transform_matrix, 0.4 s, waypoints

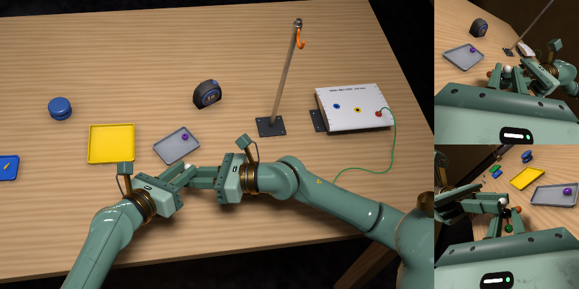R 515 277 70, 23 92 -33, 91 -32 -27, 21. L 519 287 99, 70 -68 -22, -58 -71 39, 23. Camera 18 312 962, 54 -9 -83, -8 -99 6
right matrix: 0.353 0.907 0.230 0.515 0.235 -0.324 0.916 0.277 0.906 -0.270 -0.327 0.070; gripper: 0.021
left matrix: 0.424 -0.579 0.697 0.519 0.149 -0.714 -0.684 0.287 0.894 0.393 -0.217 0.099; gripper: 0.023

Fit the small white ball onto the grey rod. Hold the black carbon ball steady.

right matrix: 0.346 0.909 0.233 0.516 0.237 -0.325 0.916 0.278 0.908 -0.261 -0.328 0.070; gripper: 0.000
left matrix: 0.421 -0.579 0.698 0.508 0.150 -0.715 -0.683 0.309 0.895 0.392 -0.214 0.122
